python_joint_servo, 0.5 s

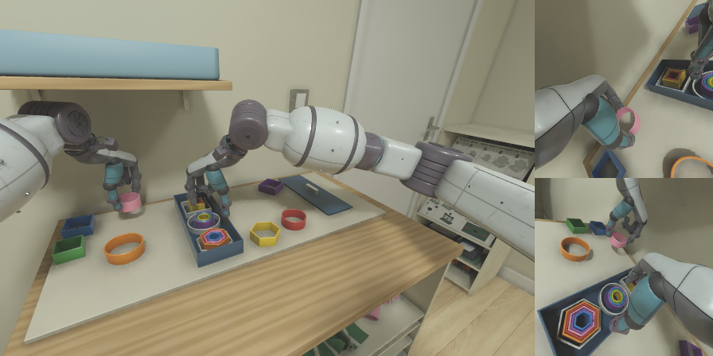R joints 124 27 -78 96 69 -72 37, 809 79 963, 0 -1 -100, 83 56 -1, 61, tips 21 2 153, 21 114 155, 9 54 92. L joints 121 45 -70 76 83 -68 0, 936 273 963, -1 0 -100, -87 49 1, 37, tips 22 -19 153, 22 -98 155, 9 -54 83. Torso joints 291. Base. Camera 253 195 1288, 81 -42 -40, -45 -89 4
right.servo_j([2.171, 0.463, -1.355, 1.679, 1.196, -1.261, 0.639])
right.gripper.move(0.061)
right.move_thumb(0.021, 0.002, 0.153)
right.move_index(0.021, 0.114, 0.155)
right.move_middle(0.009, 0.054, 0.092)
left.servo_j([2.105, 0.791, -1.226, 1.335, 1.440, -1.190, 0.000])
left.gripper.move(0.037)
left.move_thumb(0.022, -0.019, 0.153)
left.move_index(0.022, -0.098, 0.155)
left.move_middle(0.009, -0.054, 0.083)
torso.move(0.291)
base.move(0.000, 0.000, 0.000)

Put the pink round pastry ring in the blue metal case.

right.servo_j([2.140, 0.642, -1.317, 1.883, 1.255, -1.251, 0.584])
right.gripper.move(0.063)
right.move_thumb(0.021, 0.001, 0.153)
right.move_index(0.021, 0.115, 0.155)
left.servo_j([2.113, 0.796, -1.259, 1.562, 1.351, -1.204, 0.254])
left.gripper.move(0.022)
left.move_thumb(0.022, -0.029, 0.152)
left.move_index(0.023, -0.087, 0.154)
left.move_middle(0.009, -0.056, 0.079)
